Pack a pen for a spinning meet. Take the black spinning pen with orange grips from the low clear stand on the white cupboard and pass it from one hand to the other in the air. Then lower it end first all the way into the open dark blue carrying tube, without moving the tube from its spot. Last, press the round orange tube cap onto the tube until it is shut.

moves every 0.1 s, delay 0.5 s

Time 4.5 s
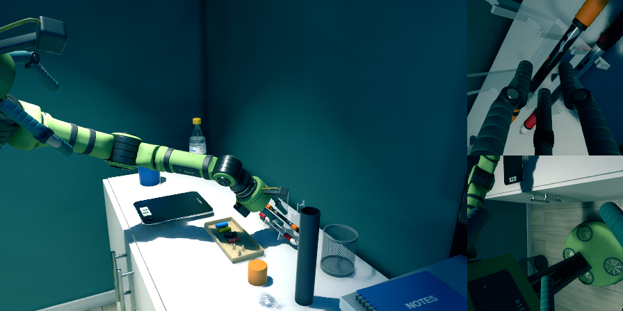C519 R440531370522568570577533445102e386540301 L530631504563572530504535406029e427581500

hold
hold
L500490500
L499479499500500501500
L496466495500501503500
L491461489499503505500
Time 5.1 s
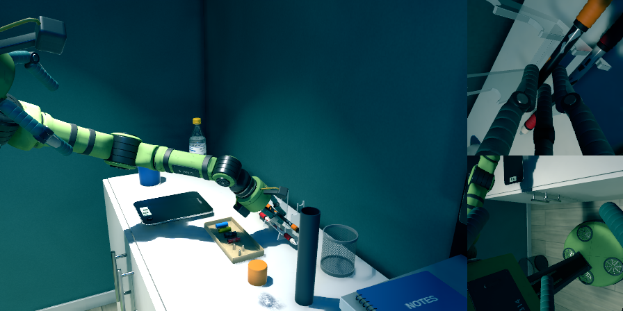C519 R440531370522568570577533445102e386540301 L530631504563572530505535406016e426581501

L484457478499508510500
L476457466498513515500
L468461455498518519500
L462468447499522521500
L457480442500526522500
L455491439501529522500
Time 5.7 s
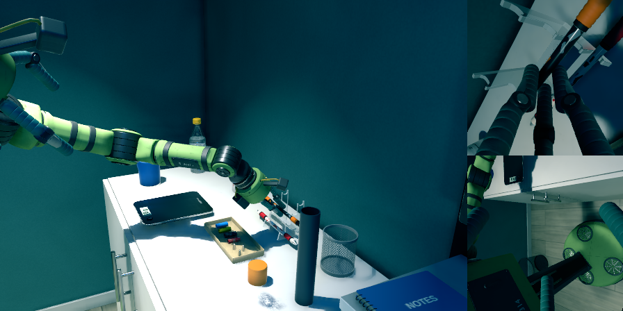C519 R440531370522568570577533445102e386540301 L529623502562573529503535406016e426578503

L453502438502532521500
L453508437503533520500
L453511437503534519500
L453512437503534519500
L453514438503533519500
